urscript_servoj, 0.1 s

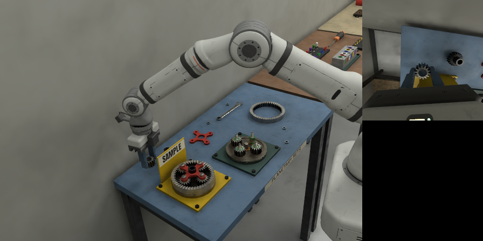R joints -13 52 71 0 57 15, 710 153 86, 0 0 -100, -3 -100 0, 38. Torso joints 538. Base. Camera 143 881 814, 42 -73 -54, -89 -44 -11
servoj([-0.2309, 0.9120, 1.2470, 0.0008, 0.9863, 0.2607])
rq_move(167)
set_torso([0.538])
set_base([0.000, 0.000, 0.0000])

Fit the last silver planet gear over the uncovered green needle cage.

servoj([-0.2222, 0.8193, 1.2564, 0.0008, 1.0701, 0.2433])
rq_move(176)
set_base([0.000, 0.000, -0.0003])
